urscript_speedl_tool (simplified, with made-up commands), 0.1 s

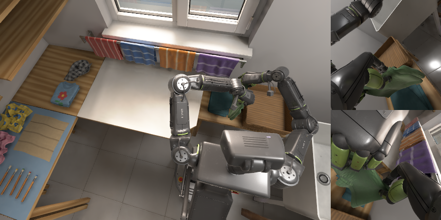R 437 927 544, 4 98 20, -97 -2 26, 4, tips 16 26 123, 20 45 124, 7 45 125, -12 46 121, -27 88 110. L 405 929 423, 4 98 18, -97 -1 25, 2, tips 17 -36 124, 21 -55 127, 5 -53 125, -13 -49 123, -28 -50 109. Base. Camera 1887, -6 92 39, 100 7 0

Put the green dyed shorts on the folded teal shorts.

right: speedl(in_tool([-0.036, -0.058, 0.075, 0.00, -0.15, 0.00]), a=5)
right: rq_move(255)
right: set_thumb([0.000, 0.000, 0.000])
right: set_index([0.000, 0.000, 0.000])
right: set_middle([0.000, 0.000, 0.000])
right: set_ring([0.000, 0.000, 0.000])
right: set_little([0.000, 0.000, 0.000])
left: speedl(in_tool([-0.037, -0.056, 0.078, 0.00, -0.17, 0.01]), a=5)
left: rq_move(255)
left: set_thumb([0.000, 0.000, 0.000])
left: set_index([0.000, 0.000, 0.000])
left: set_middle([0.000, 0.000, 0.000])
left: set_ring([0.000, 0.000, 0.000])
left: set_little([0.000, 0.000, 0.000])
set_base([0.000, 0.000, 0.00])
